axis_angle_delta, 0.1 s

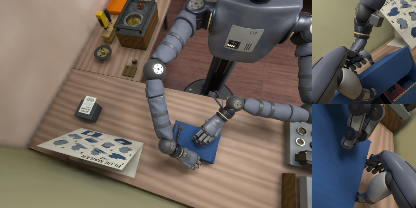R 630 -76 66, 0 1 -100, 10 100 2, 61, tips 14 9 125, 20 85 126, 4 84 125, -13 84 121, -28 87 109. L 518 -65 138, 34 -37 -86, -86 25 -45, 62, tips 16 -7 124, 21 -84 126, 4 -84 125, -13 -85 121, -28 -86 109. Base. Camera 716 -125 929, -33 -23 -91, -33 94 -11

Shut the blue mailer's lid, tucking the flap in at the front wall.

right position: 0.0 0.0 -0.1; gripper: 5.2; thumb: 0.1 1.0 -0.1; index: 0.1 -0.4 -0.1; middle: 0.1 -0.3 -0.1; ring: 0.0 0.0 0.0
left position: 0.4 0.1 0.0; rotation: -0.01 -0.91 0.41 0.4; gripper: 4.6; thumb: -0.3 -0.8 0.0; index: 0.0 0.0 0.0; middle: 0.0 0.1 0.0; ring: 0.0 0.0 0.0; little: 0.0 0.0 0.0
base: 0.0 0.0 0.0
